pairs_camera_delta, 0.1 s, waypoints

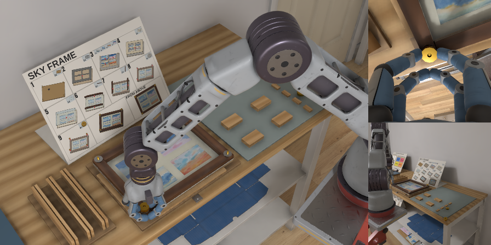R -100 232 1254, -1 70 72, 94 -24 24, 19, tips 18 -17 146, 18 18 146, -18 6 143, -18 -7 143. Base. Camera 1919, 0 -70 -72

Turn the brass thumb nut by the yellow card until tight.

position x=+0 y=+0 z=+0 rotation rx=+0.0 ry=+1.8 rz=+1.8 grip=-14 thumb thumb_x=+0 thumb_y=+10 thumb_z=-4 index index_x=-1 index_y=-12 index_z=-4 middle middle_x=+0 middle_y=-3 middle_z=-1 ring ring_x=+0 ring_y=+3 ring_z=-1 | base forward=+0 left=+0 turn_left=+0.0
